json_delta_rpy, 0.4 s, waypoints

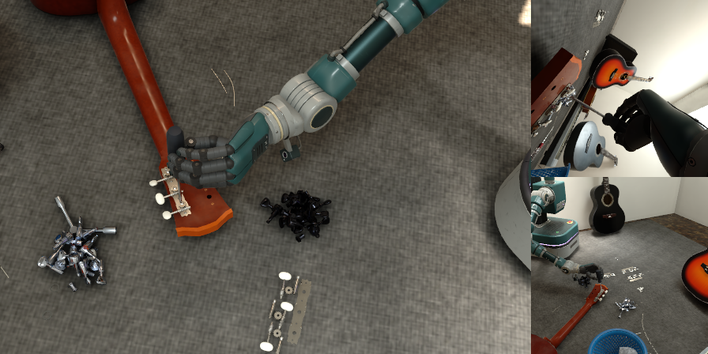R 594 -492 163, 79 -60 -10, 61 77 18, 19, tips 5 28 123, 21 61 125, 3 62 126, -13 62 123, -27 63 109. Camera 823 -87 1004, -34 -33 -88, -80 60 8

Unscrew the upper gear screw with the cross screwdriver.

{"arm": {"position": {"x": 1.9, "y": 1.1, "z": -0.6}, "rotation": {"roll": 0.3, "pitch": 3.4, "yaw": -18.7}, "grip": 0.03, "thumb": {"thumb_x": 4.0, "thumb_y": 22.0, "thumb_z": -7.0}, "index": {"index_x": -0.7, "index_y": -11.5, "index_z": -3.9}, "middle": {"middle_x": 0.3, "middle_y": -7.0, "middle_z": -2.9}, "ring": {"ring_x": 1.0, "ring_y": -3.2, "ring_z": -0.4}, "little": {"little_x": 0.0, "little_y": -0.1, "little_z": 0.0}}}
